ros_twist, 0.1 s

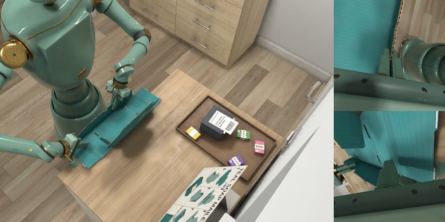R 404 -274 827, 9 70 -70, -9 -70 -71, 0. L 385 -50 839, -5 -49 -87, -99 11 -1, 3. Base. Camera 1039 -605 2061, -29 46 -84, 83 56 2

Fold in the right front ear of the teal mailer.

right_twist: {linear: {x: -0.199, y: 0.033, z: 0.003}, angular: {x: 0.00, y: 0.00, z: 0.00}}
right_gripper: {position: 0.000}
left_twist: {linear: {x: 0.000, y: 0.000, z: 0.000}, angular: {x: 0.00, y: 0.00, z: 0.00}}
left_gripper: {position: 0.000}
cmd_vel: {linear: {x: 0.000, y: 0.000}, angular: {z: 0.00}}
